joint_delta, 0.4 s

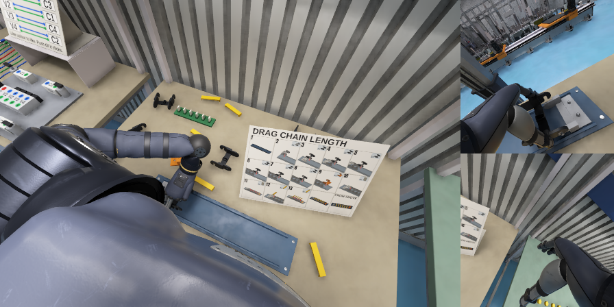R joints 92 98 -81 120 -100 65 -155, 441 -441 422, 0 0 -100, 100 0 0, 96, tips 15 -12 123, 21 106 124, 4 106 125, -13 107 122, -28 104 102. L joints 9 57 -50 112 70 -105 -121, 198 327 86, -9 21 -97, 99 14 -6, 87, tips 15 4 125, 24 -99 126, 6 -96 126, -10 -42 56, -22 -42 51. Torso joints 923. Base. Camera 107 36 758, 43 28 -86, 55 -84 0

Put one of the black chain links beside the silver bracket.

R500500500498501499498500 L500489496486495505497485t501473502i499510502m500516499r500500501l501500501
